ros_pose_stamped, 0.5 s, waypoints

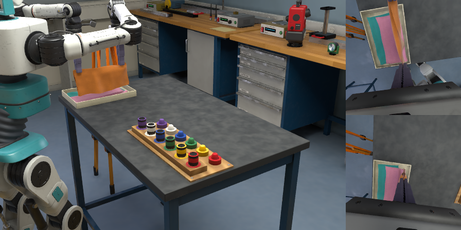R 545 -171 140, 0 0 -100, -52 -85 0, 2. L 367 -63 139, 0 0 -100, -52 -85 0, 2. Base. Camera -960 -1214 628, 82 42 -39, 45 -89 -2
right_pose: {position: {x: 0.5450, y: -0.1706, z: 0.1403}, orientation: {x: 0.963, y: -0.271, z: 0.001, w: 0.000}}
right_gripper: {position: 0.0022}
left_pose: {position: {x: 0.3671, y: -0.0628, z: 0.1395}, orientation: {x: 0.963, y: -0.271, z: -0.002, w: 0.001}}
left_gripper: {position: 0.0025}
base: {forward: 0.0000, left: 0.0000, turn_left: 0.000}

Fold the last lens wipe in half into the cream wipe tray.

right_pose: {position: {x: 0.5535, y: -0.1599, z: 0.1117}, orientation: {x: 0.964, y: -0.267, z: 0.001, w: 0.000}}
right_gripper: {position: 0.0000}
left_pose: {position: {x: 0.3748, y: -0.0524, z: 0.1109}, orientation: {x: 0.963, y: -0.270, z: -0.001, w: 0.001}}
left_gripper: {position: 0.0045}
